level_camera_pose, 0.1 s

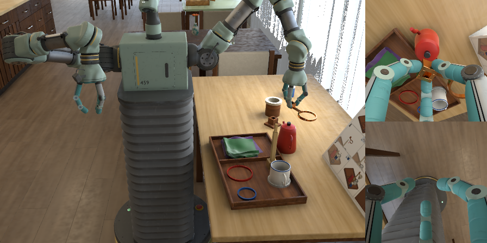R -308 544 1121, 1 97 -25, -71 18 68, 38, tips 0 -27 147, 23 13 146, -23 13 147. L 439 665 1394, 1 100 2, 100 -1 -3, 21, tips 0 18 146, 13 -8 145, -19 -10 146. Base. Camera 883, -1 47 88, 100 2 0
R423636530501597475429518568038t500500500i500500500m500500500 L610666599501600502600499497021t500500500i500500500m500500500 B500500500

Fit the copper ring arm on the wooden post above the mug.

Ri500500501m499501500 L601662585501600501599499485006t499487494i491506495m516513490
